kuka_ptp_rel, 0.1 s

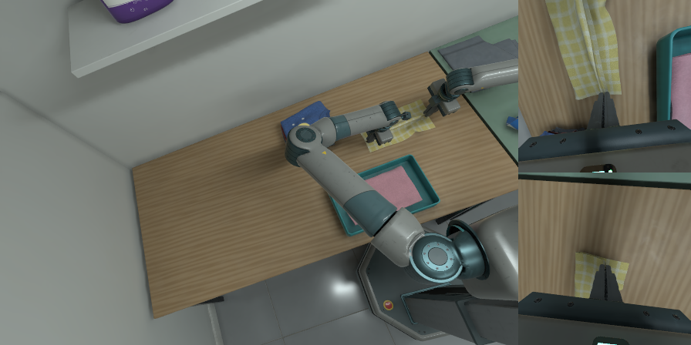R joints 82 33 -101 104 -110 74 -19, 621 -142 45, 17 1 -99, -98 -6 -17, 2. L joints 89 30 -110 110 72 -70 -1, 582 120 51, 17 1 -99, -98 -6 -17, 2. Torso joints 722. Base. Camera 74 494 1207, 40 9 -91, -24 -95 -20

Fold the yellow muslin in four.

R: PTP_REL {A1 -0.57, A2 -0.15, A3 -0.31, A4 -0.08, A5 -1.02, A6 -0.24, A7 0.43}
R: GRIP(0.0)
L: PTP_REL {A1 -0.75, A2 -0.21, A3 -0.26, A4 -0.26, A5 -1.07, A6 0.18, A7 0.42}
L: GRIP(0.0)
